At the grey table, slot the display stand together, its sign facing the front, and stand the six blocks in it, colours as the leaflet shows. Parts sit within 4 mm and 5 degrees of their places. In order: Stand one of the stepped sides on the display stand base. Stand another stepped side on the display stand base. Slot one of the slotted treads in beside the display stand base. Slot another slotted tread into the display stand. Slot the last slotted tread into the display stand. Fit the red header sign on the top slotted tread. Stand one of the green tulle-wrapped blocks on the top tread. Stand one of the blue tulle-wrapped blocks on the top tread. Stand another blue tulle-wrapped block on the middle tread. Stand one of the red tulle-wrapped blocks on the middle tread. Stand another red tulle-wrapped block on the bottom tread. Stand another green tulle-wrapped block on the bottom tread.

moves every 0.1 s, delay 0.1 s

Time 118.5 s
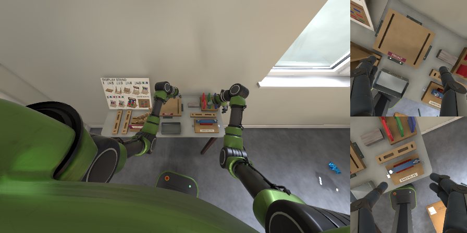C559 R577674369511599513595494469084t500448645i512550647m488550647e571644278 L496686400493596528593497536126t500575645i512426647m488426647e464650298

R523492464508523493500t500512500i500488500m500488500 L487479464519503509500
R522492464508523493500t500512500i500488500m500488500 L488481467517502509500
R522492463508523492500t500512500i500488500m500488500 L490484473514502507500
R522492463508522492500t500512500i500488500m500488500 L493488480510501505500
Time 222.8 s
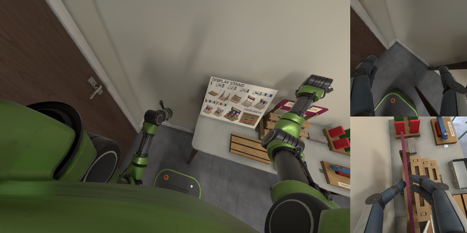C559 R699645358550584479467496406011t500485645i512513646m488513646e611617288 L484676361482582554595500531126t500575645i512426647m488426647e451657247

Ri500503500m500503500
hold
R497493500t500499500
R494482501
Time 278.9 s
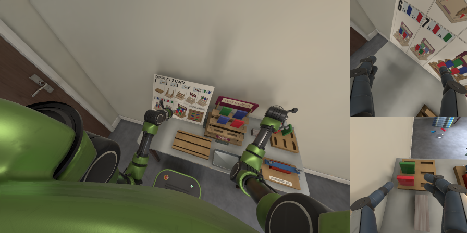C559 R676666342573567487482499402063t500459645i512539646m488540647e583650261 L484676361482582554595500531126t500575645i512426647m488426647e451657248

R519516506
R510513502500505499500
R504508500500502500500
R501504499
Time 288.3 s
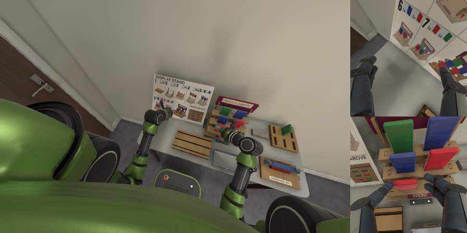C559 R582666331522571566595500468063t500459645i512539647m488541647e555657214 L484676362482582554595500531126t500575645i512426647m488426647e452657248

R554485492501523499500
R556485492501525499500t500500501
R557485491501525499500
R558484491501525498500
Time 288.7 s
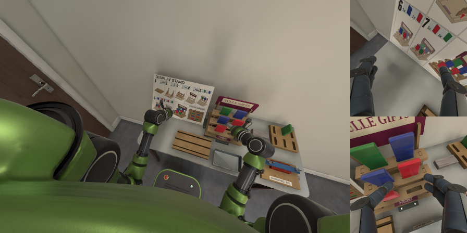C559 R599661328538571559584500446064t500459645i512539647m488541647e555657217 L484676362482582554595500531126t500575645i512426647m488426647e452657248

R558484491500525498500
R558486492500525498500
R558488494500525499500
R560493498501525499500
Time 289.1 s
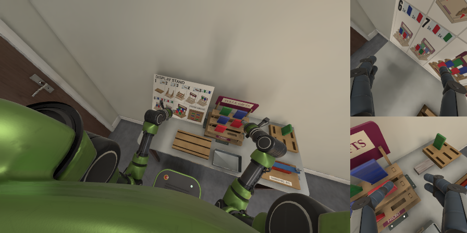C559 R619656326554570546566499424064t500459646i512539647m488541647e558658224 L484676362482582554595500531126t500575645i512426647m488426647e452657248

R561498502501525498500
R563504507501525498500
R564509512500525498500
R565514515500525498500
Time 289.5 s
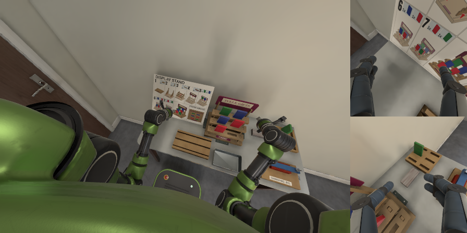C559 R640655326566569529541499409064t500459646i512539647m488541647e565658234 L484676362482582554595500531126t500575645i512426647m488426647e452657248

R565516517500525498500
R566518518501525498500
R566517518501524498500
R566518518501524499500
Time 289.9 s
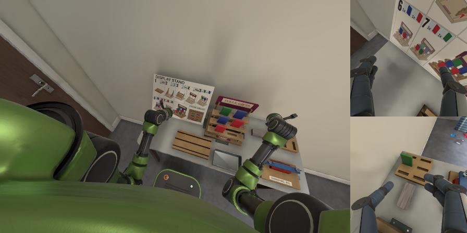C559 R662660331572568509513499401064t500459646i512539647m488541647e575656246 L484676362482582554595500531126t500575645i512426647m488426647e451657248

R566517518501524499500
R562517518501523498500
R556517516500521498500
R543516512500516499500
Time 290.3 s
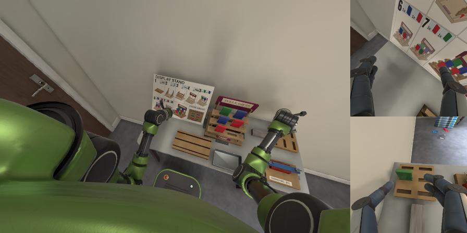C559 R684666337573568489485500401064t500459646i512539647m488541647e588649261 L484676362482582554595500531126t500575645i512426647m488426647e451657248

R527515507
R513512503501504499500
R505509500
hold
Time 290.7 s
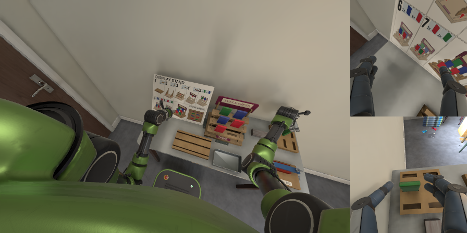C559 R696671340571567478471500404064t500459646i512539647m488541647e595642269 L484676361482582554595500531126t500575645i512426647m488426647e451657247

R500502499500500500500
R499500500
hold
hold
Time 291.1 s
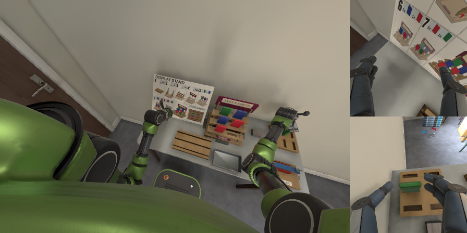C559 R697673340571567478471500404064t500459646i512539647m488541647e596642269 L484676361482582554595500531126t500575645i512426647m488426647e451657248

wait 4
R498498499
hold
hold
R499499499
hold
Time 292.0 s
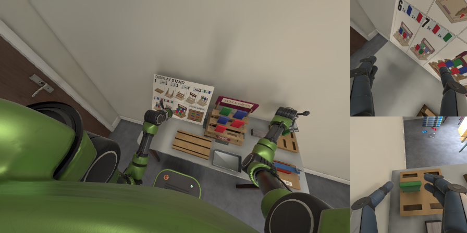C559 R696672340571567478471500404064t500459646i512539647m488541647e596642269 L484676361482582554595500531126t500575645i512426647m488426647e451657248

hold
R501507499
R502514499
R503521498
R503523498
R503520498
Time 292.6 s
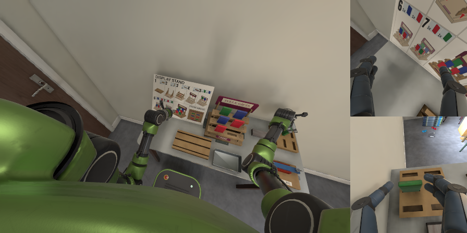C559 R697676340571567478471500404064t500459646i512539647m488541647e596642269 L484676361482582554595500531126t500575645i512426647m488426647e451657248

R502515498
R501509498
hold
hold
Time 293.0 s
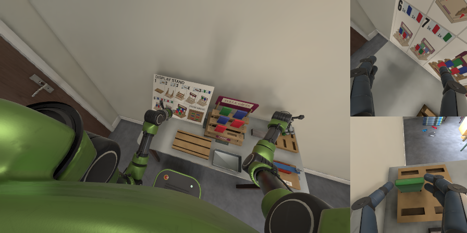C559 R698682339571567478471500404064t500459646i512540647m488541647e596641269 L484676361482582554595500531126t500575645i512426647m488426647e451657248

hold
Rt500504500i500496500m500496500
Rt500505500i500495500m500495500
Rt500505500i500495500m500495500
Rt500505500i500495500m500495500
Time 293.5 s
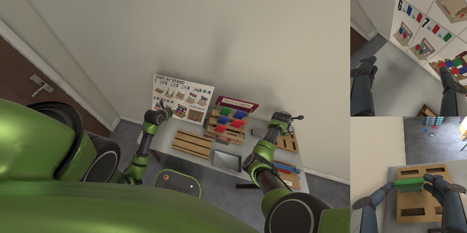C559 R698683339571567478471500404058t500462646i512537647m488538647e596641269 L484676361482582554595500531126t500575645i512426647m488426647e451657248

Rt500501500i500499500m500499500
Rt500505499i500497500m500497500
Rt500509498i500493499m500494499
Rt500512497i500491498m500491498
R499496500
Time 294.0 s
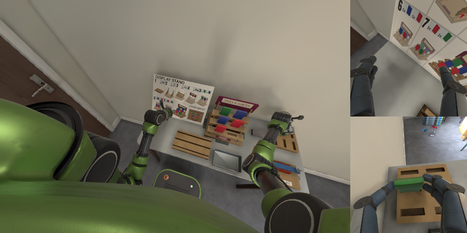C559 R698683339571567478471500404055t500465645i512537647m488536647e596641269 L484676361482582554595500531126t500575645i512426647m488426647e451657248

R499487499t500511498i500489499m500490499
R497478498500499500500
R488473493500496500500
R476474487500491500500
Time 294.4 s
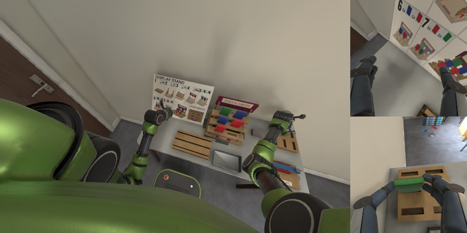C559 R698679339571567479471500404054t500465645i512536647m488535647e596642269 L484676361482582554595500531126t500575645i512426647m488426647e451657247

R462475479499486501500
R451474473499481501500
R444474470499478501500
R441476470499476501500
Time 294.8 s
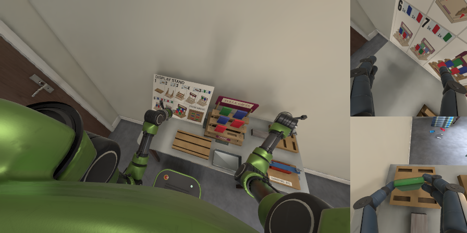C559 R686671333573568490487499401053t500465645i512536647m488535647e588649259 L484676361482582554595500531126t500575645i512426647m488426647e451657247

R441480474499476501500
R442484478499476501500
R443489483499476501500
R445494487499475502500
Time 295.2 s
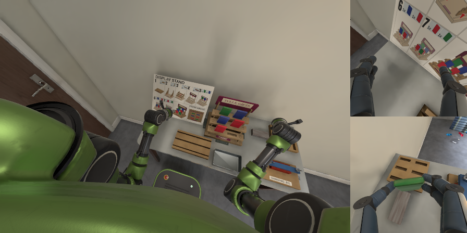C559 R667664325572568510515499401053t500465645i512536647m488535647e575656244 L484676362482582554595500531126t500575645i512426647m488426647e451657248

R446497489499475502500
R447499491499475502500
R447499492499475502500
R447500492499475502500
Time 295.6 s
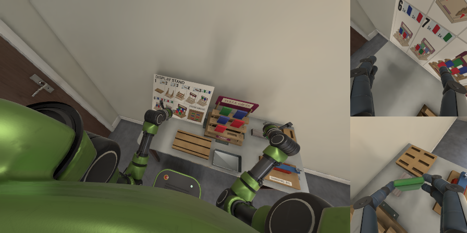C559 R649663321566570529542498409053t500465645i512536647m488535647e566658233 L484676362482582554595500531126t500575645i512426647m488426647e451657248

R447500492499475501500
R447500493499476501500
R448500496499476502500
R450500499498475502500
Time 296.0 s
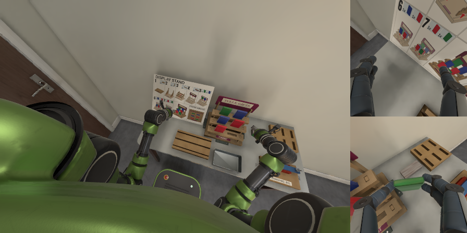C559 R631663319555571545566497425053t500465645i512536647m488535647e558658225 L484676362482582554595500531126t500575645i512426647m488426647e452657248

R451500504498475502500
R453500508499475502500
R454500513499475502500
R457500515499476502500
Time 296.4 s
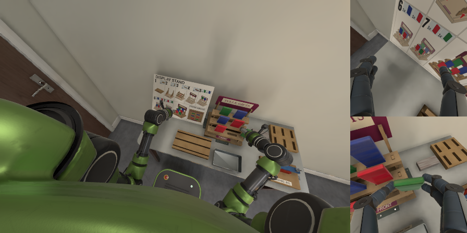C559 R615663321539572557584497446053t500465645i512536647m488535647e555658222 L484676362482582554595500531126t500575645i512426647m488426647e452657248

R462502516499479502500
R470505513499483502500
R480509510500488501500
R489512506500493501500
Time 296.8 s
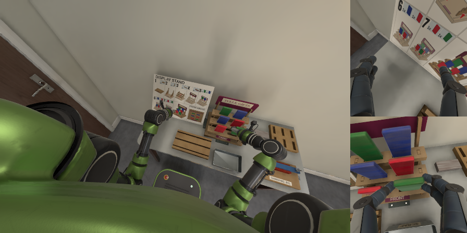C559 R602664326524574564594498467053t500465645i512536647m488535647e557658223 L484676362482582554595500531126t500575645i512426647m488426647e452657248

R495510503
hold
hold
hold
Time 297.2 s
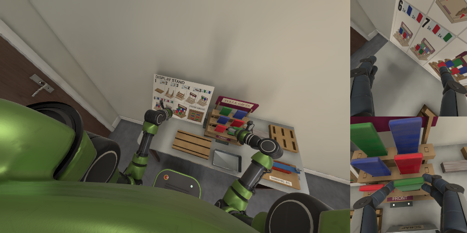C559 R600667328520574565596499471053t500465645i512536647m488535647e557658223 L484676362482582554595500531126t500575645i512426647m488426647e452657248

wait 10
R501501499501501499500
R501503498502503499500
R500506498
R499507498
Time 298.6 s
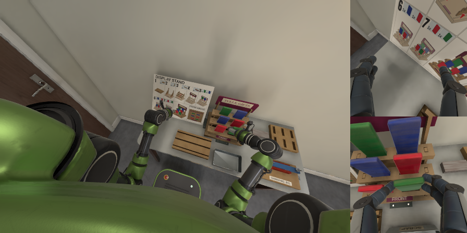C559 R601668328522573565595499470053t500465645i512536647m488535647e556658222 L484676362482582554595500531126t500575645i512426647m488426647e452657248

R499508499501501500500
R500509499
R500510499
R500510499t500510499i500489498m500493499
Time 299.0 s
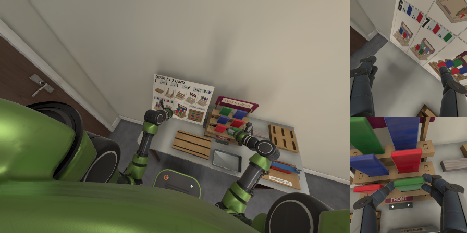C559 R601671327523572565595499468053t500465645i512536647m488535647e555658220 L484676362482582554595500531126t500575645i512426647m488426647e452657248

R499507499
hold
hold
R500500499
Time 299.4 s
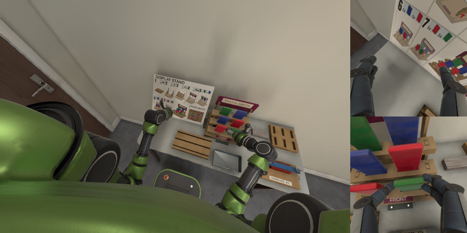C559 R601673328523572565595499468053t500465645i512536647m488535647e554658220 L484676362482582554595500531126t500575645i512426647m488426647e452657248

R500500499
hold
Rt500505499i500494499m500496499
Rt500501500i500499500m500500501
Rt500498500i500502500m500502500
Rt500497500i500503500m500503500
Rt500496500i500504500m500504500
hold
Ri500501500
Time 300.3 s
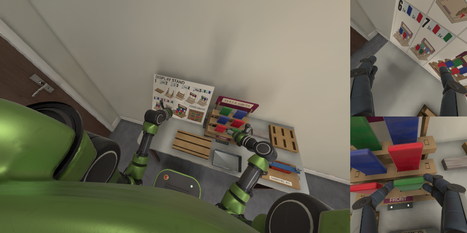C559 R601674327523572565595499468060t500461645i512539647m488538647e554658220 L484676362482582554595500531126t500575645i512426647m488426647e452657248

hold
R499494497t500499500
R498486494
R499477489
R503471483
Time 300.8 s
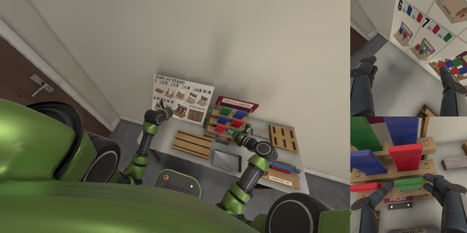C559 R600672327523572565595499468063t500459645i512541647m488539647e554658219 L484676362482582554595500531126t500575645i512426647m488426647e452657248

R512467476
R521467470
R527469467
R528472468
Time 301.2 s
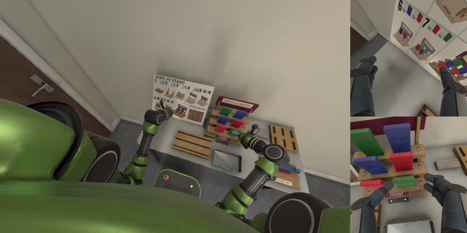C559 R604662320523572566595499468063t500459645i512541647m488539647e554658221 L484676362482582554595500531126t500575645i512426647m488426647e452657248

R524478473
R517484481
R510490488
R505494493
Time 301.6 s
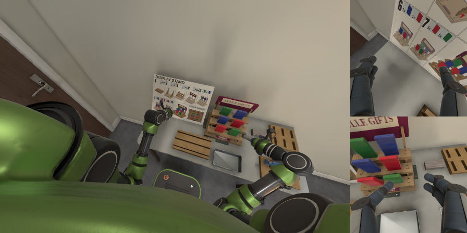C559 R612654311523572566595499468063t500459645i512541647m488539647e556658225 L484676362482582554595500531126t500575645i512426647m488426647e452657248

hold
hold
hold
R500499499
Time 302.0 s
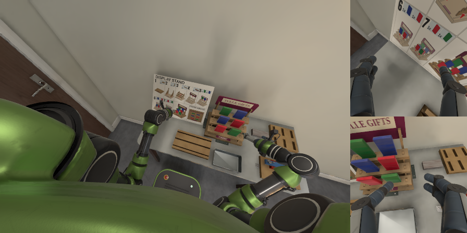C559 R613653310523572565595499468063t500459645i512541647m488539647e557658226 L484676362482582554595500531126t500575645i512426647m488426647e452657248

hold
hold
hold
hold
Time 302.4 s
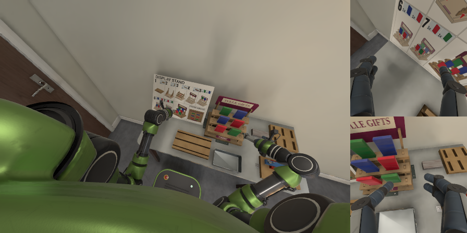C559 R613653310523572565595499468063t500459645i512541647m488539647e557658226 L484676362482582554595500531126t500575645i512426647m488426647e452657248

hold
hold
hold
hold
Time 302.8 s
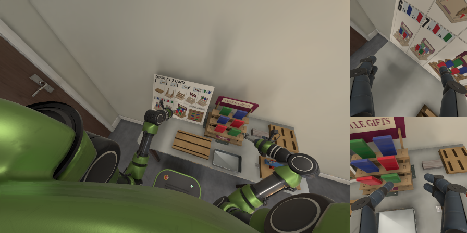C559 R613653310523572565595499468063t500459645i512541647m488539647e557658226 L484676362482582554595500531126t500575645i512426647m488426647e452657248

done
